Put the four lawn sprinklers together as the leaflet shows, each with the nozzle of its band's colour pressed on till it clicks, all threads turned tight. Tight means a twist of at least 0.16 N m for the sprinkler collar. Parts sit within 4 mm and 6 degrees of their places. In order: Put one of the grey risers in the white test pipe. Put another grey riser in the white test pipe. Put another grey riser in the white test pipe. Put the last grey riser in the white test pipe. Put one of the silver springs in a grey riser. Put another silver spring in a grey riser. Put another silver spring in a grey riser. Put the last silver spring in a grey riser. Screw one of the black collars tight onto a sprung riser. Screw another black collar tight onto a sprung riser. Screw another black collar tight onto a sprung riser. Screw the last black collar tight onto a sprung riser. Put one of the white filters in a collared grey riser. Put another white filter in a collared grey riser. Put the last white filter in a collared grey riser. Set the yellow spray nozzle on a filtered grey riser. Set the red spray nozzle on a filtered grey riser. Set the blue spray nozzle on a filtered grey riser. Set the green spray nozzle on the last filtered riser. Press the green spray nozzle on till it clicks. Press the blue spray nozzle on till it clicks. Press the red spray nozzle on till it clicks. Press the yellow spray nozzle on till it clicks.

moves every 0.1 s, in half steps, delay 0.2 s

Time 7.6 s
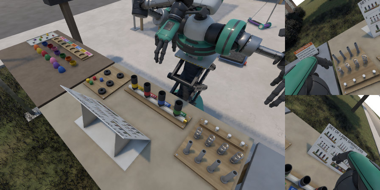C548 R526590392500600500433500426096t515488623i524605624m506606625r490540566l479539560e497567478 L619604339489599509556498583096t515512623i523394624m506394625r490460566l478461560e683612398

L487550468512488510500e483532491
L478548468512490510500e476534486
L469552469514492509500e475532485
L459550470511492509500e470530482
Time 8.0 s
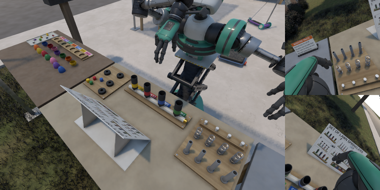C548 R526590392500600500433500426096t515488623i524605624m506606625r490540566l479539560e497566478 L617613332481597517549495587096t515512623i523394624m506394625r490460566l478461560e680618396

L451550474511492506500e465530480
L443548477511496506500e460526477
L433544478510498505500e457522474
L424540480507498502500e453516473
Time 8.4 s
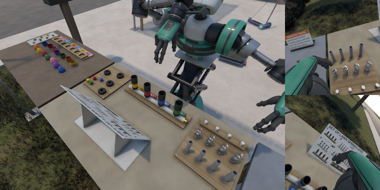C548 R526590392500600500433500426096t515488623i524605624m506606625r490540566l479539560e497566478 L608623327475594524545489589096t515512623i523394624m506394625r490460566l478461560e673623391

L417536487506500500500e449512471
L414526490503502500500e449506471
L413522491500502497500e444500470
L412516494497502494500e446492471
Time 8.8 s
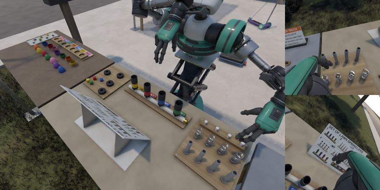C548 R525590392500600500433500426096t515488623i524605624m506606625r490540566l479539560e497566478 L592631323474592530545484588096t515512623i523394624m506394625r490460566l478461560e662625385

L412508497495504494500e449484474
L417504498493504493500e451478474
L424498497492502491500e453474476
L429492498489502491500e455470479
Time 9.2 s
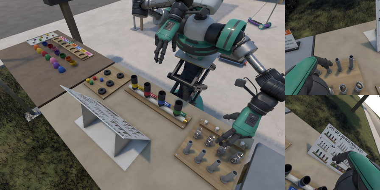C548 R525590392500600501433500426096t515488623i524605624m506606625r490540566l479539560e497566478 L574634321479593529547484587096t515512623i523394624m506394625r490460566l478461560e651622379

L436488496486502491500e460466483
L445484497485502490500e464462485
L454482494485500490500e465464486
L459480491485500490500e468466489
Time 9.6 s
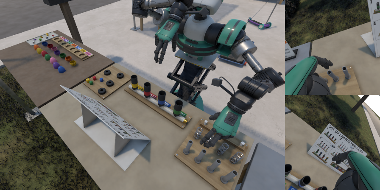C548 R525590392500600501433500426096t515488623i524605624m506606625r490540566l479539560e497566478 L560633320486597522547487587096t515512623i523394624m506394625r490460566l478461560e642615375

L465480492483498491500e473466492
L472478491483498491500e479468495
L479478492485498492500e482470495
L483480491488498492500e483474497
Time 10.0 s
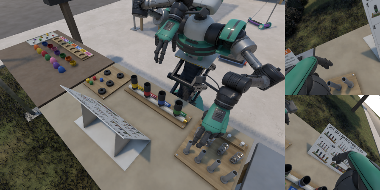C548 R525590392500600501433500426096t515488623i524605624m506606625r490540566l479539560e497566478 L552629318494599511546493588096t515512623i523394624m506394625r490460566l478461560e636608373

L488484492490498495500e487478498
L489486494492500497500e490480498
L494488497494500497500
L497492497496500498500
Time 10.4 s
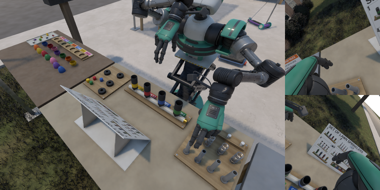C548 R525590392500600501433500426096t515488623i524605624m506606625r490540566l479539560e497566478 L549625316499600503545498589096t515512623i523394624m506394625r490460566l478461560e633603372

hold
hold
hold
hold
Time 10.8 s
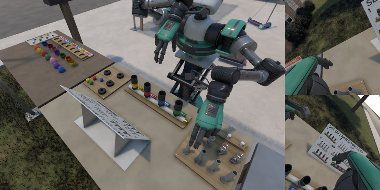C548 R525590392500600501433500426096t515488623i524605624m506606625r490540566l479539560e497566478 L548624315500600500545500589096t515512623i523394624m506394625r490460566l478461560e633603372

R473512515500502500500t500501500i500497501m500499500 L501524501t500499500i501503501m500501500
R444524531t500506501i500490501m500493500 L501552501500498497500t500494501i501510501m500507500
R419536542500504500500t500512501i500486501m500488500 L499568501t500488501i500515501m500512500
R409540549500506500500t500515501i500488500m500488500 L497564503t500486501i500512500m500512500
R405544550500506500500t500511500i500497500m500489500 L500550503t500488500i500511500m500512500
